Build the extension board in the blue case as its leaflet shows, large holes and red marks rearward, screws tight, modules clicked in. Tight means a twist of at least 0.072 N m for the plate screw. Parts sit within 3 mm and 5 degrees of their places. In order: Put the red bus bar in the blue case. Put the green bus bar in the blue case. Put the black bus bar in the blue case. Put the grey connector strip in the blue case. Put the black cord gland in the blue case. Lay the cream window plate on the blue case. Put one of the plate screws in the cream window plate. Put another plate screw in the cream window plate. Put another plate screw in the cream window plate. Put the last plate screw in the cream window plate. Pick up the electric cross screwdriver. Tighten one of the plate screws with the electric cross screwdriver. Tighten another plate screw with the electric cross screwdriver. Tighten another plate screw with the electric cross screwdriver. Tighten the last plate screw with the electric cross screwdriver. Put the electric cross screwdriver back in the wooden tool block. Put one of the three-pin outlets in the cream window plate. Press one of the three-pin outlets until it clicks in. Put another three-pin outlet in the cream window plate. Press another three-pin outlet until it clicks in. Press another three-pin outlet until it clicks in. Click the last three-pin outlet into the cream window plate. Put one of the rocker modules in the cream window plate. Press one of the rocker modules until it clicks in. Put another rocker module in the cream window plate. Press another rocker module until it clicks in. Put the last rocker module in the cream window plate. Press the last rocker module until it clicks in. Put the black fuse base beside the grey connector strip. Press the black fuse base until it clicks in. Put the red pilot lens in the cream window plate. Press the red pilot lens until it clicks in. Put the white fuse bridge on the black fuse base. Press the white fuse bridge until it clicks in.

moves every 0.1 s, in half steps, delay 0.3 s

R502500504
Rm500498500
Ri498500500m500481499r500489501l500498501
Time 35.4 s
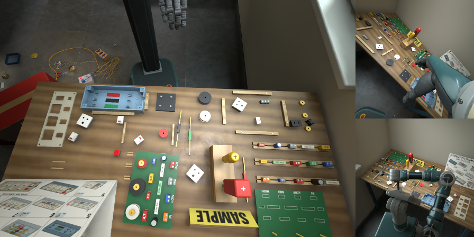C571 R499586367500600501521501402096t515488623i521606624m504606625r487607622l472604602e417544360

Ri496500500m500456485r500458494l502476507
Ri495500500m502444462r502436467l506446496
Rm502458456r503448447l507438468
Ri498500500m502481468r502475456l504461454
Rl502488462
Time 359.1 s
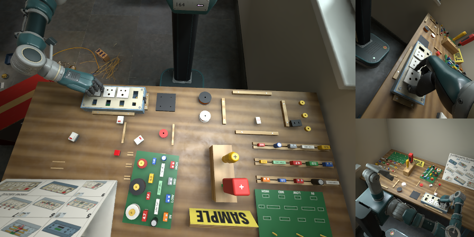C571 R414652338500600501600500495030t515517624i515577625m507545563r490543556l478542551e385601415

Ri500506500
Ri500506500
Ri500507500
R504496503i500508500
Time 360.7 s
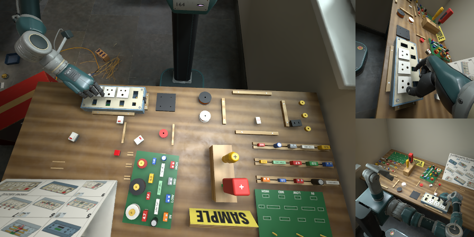C571 R419648333500600501581501442035t515512624i515581625m507544573r490540565l478540558e384579422

R508520498498512501500l500500501
R506530504500504500500m500500501
R504536507l500499501
R505532504
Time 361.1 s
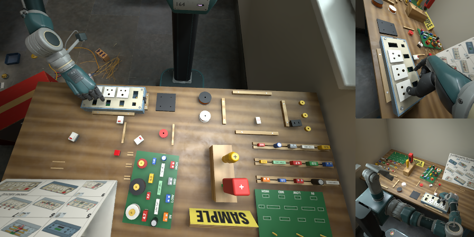C571 R420650332500600500567500426035t515513624i515581625m507544574r490540566l479540559e384575422

R503532505
R502532504
Rt503501501
hold
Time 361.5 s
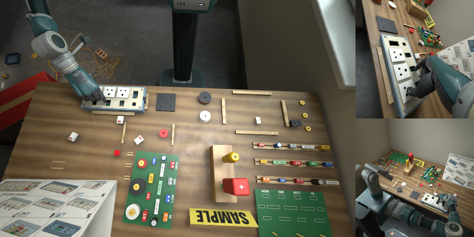C571 R421652332498600500567501426036t513512624i515581625m507544574r490540566l479539560e384577422

Rt503501501
hold
R504528503
R504514503
R502500504497500495500t503500502
R502496504495510496500
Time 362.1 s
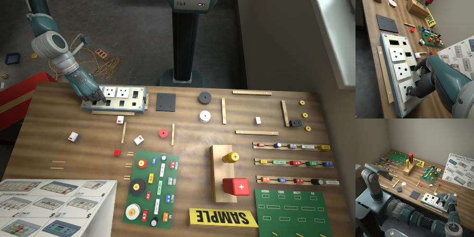C571 R420652332497600501567502425035t514513624i515581625m507544574r490540566l479539560e384577422

R501494506496520497500t503497501
R497494511499534498500
R490496512499544498500t501498500e521416496
R489498513497548499500t499499499e533396476
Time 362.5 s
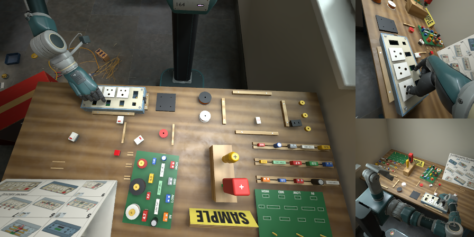C571 R420652333499600501561501421034t516514625i515581625m507544574r490540566l479539560e385571423

R490498512498546501500t498500499e557366437
R497498511500538500500e590352391
R505500509501530497500e603378373
R500500504499528498500e585426398
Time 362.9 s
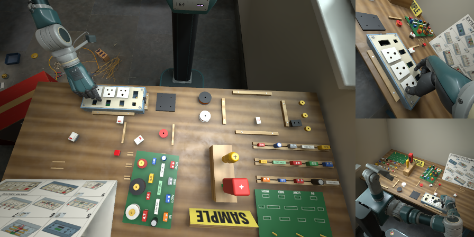C571 R417651335500600500536500407036t517512625i515581625m507544574r490540566l479539560e393548417

R496498506497530499500e562460432
R490500512498534501500e549476450
R492504511501530502500e533490463
R496514506501520502500e510504472
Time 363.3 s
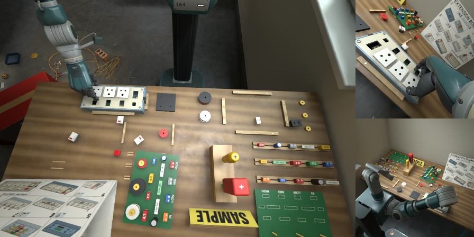C571 R416651337500600501510501401035t515512624i515581625m507544574r490540566l479539560e412529394

R501516502t500505500i500495500e497512481
R501510502500502500500
Ri500495500
Rt499500500i500499500
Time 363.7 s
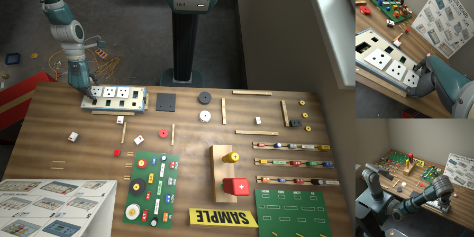C571 R414653338500600501495501400035t515512624i515581625m507544574r490540566l479539560e416528388

Rt500504500i500495500m500500499r500500499l500500499
Rt500507499i500493499m500500497r500500497l501500498
Rl501500497
Rt500508499i501492499m500500497r500500497
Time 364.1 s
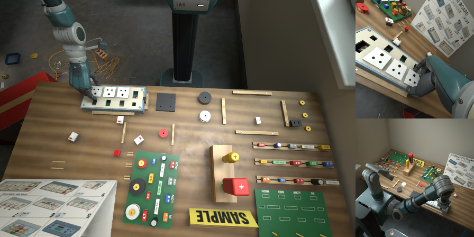C571 R414654338500600501495501400031t515515625i515578625m507544574r490540565l479539559e416528388

Rt500509499i501491499m500500497r500500497l500500497
Rt500510499i501490499m500500497
Rt500512499i501489499m500500497r500500497l500501498
Rt500513498i501488498m500500497r500500497l501501498
